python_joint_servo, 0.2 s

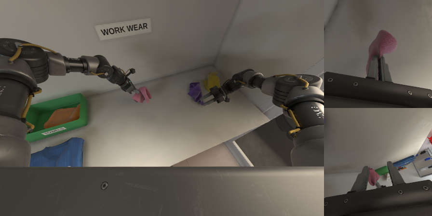R joints 77 37 -113 52 -44 61 30, 579 -287 152, -14 77 -62, -99 -7 14, 45. L joints 94 28 -125 82 -29 8 -90, 646 175 183, 25 -39 -89, -86 -52 -1, 5. Torso joints 845. Base. Head 0 56. Camera 121 0 749, 56 0 -83, 0 -100 0
right.servo_j([1.345, 0.640, -1.973, 0.903, -0.762, 1.057, 0.516])
right.gripper.move(0.045)
left.servo_j([1.639, 0.489, -2.184, 1.435, -0.512, 0.140, -1.568])
left.gripper.move(0.005)
torso.move(0.845)
base.move(0.000, 0.000, 0.000)
head.move(-0.001, 0.977)

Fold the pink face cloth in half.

right.servo_j([1.346, 0.641, -1.972, 0.905, -0.762, 1.055, 0.516])
left.servo_j([1.630, 0.485, -2.190, 1.432, -0.503, 0.132, -1.590])
left.gripper.move(0.000)
